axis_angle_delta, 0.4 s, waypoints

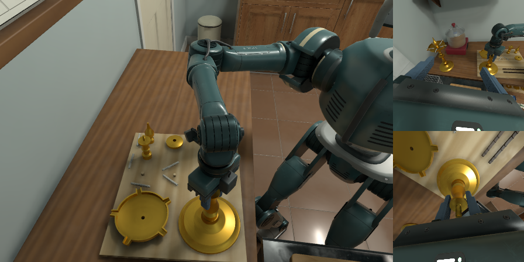R 507 -101 135, -1 -1 -100, -99 -17 1, 34. L 385 219 419, 82 -44 -37, -56 -74 -37, 110. Base. Camera 740 126 667, -45 -55 -70, -79 62 1

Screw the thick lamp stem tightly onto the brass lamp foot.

right position: 0.0 -0.1 0.0; rotation: 0.02 -0.02 -1.00 2.0; gripper: 4.7
left position: 0.0 0.0 0.0
base: 0.0 0.0 0.0
